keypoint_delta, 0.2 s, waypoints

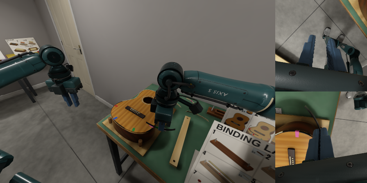R 89 330 256, 1 100 0, -31 0 -95, 1. L -285 304 361, 1 100 -1, 100 -1 -9, 22. Base. Camera 561, 0 56 83, 100 0 0

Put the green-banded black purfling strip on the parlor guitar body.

R453532528496500499501501507 L500500500500500500500500499 B500500500
